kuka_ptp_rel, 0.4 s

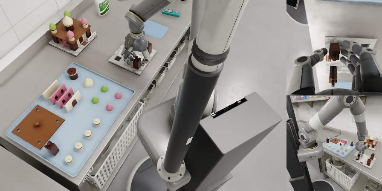R joints 41 45 43 114 -60 47 -12, 550 -47 71, 0 0 -100, 85 52 0, 43, tips 0 -34 176, 30 32 178, 0 33 178, -30 32 178. Torso joints 890. Base. Camera -227 360 1031, 49 -28 -83, -49 -87 1

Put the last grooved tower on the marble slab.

PTP_REL {A1 0.47, A2 -5.73, A3 6.07, A4 3.69, A5 2.69, A6 3.77, A7 -5.23}
GRIP(46.0)
SET_thumb({thumb_x 0.0, thumb_y -1.1, thumb_z 0.3})
